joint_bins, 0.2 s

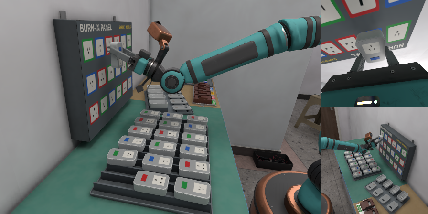R joints 19 12 104 6 -50 -6, 891 -309 344, 83 -37 41, 41 91 0, 54. Camera 926 427 437, -25 -89 -39, -97 25 4

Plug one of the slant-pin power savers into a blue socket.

128 130 126 129 127 127 110
